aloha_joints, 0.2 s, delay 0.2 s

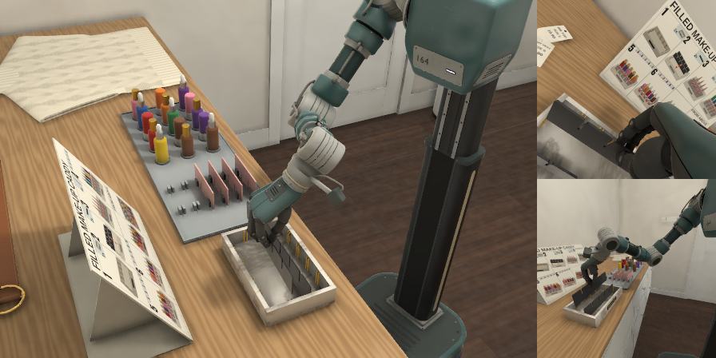R joints 38 6 -46 91 -4 -98 54, 582 7 117, -3 -10 -99, 97 -26 0, 0, tips 15 40 124, 24 54 125, 7 54 125, -10 43 56, -22 42 51. Torso joints 819. Base. Camera 1141 661 913, -52 -61 -60, -77 64 2
[0.664, 0.105, -0.809, 1.580, -0.062, -1.714, 0.946, 0.00, 0.015, 0.040, 0.124, 0.024, 0.054, 0.125, 0.007, 0.054, 0.125, -0.010, 0.043, 0.056, -0.022, 0.042, 0.051, 0.819, 0.000, 0.000, 0.000]

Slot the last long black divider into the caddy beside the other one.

[0.644, 0.117, -0.851, 1.565, -0.116, -1.657, 0.962, 0.00, 0.016, 0.050, 0.121, 0.023, 0.049, 0.124, 0.006, 0.050, 0.123, -0.010, 0.043, 0.056, -0.021, 0.041, 0.051, 0.819, 0.000, 0.000, 0.000]
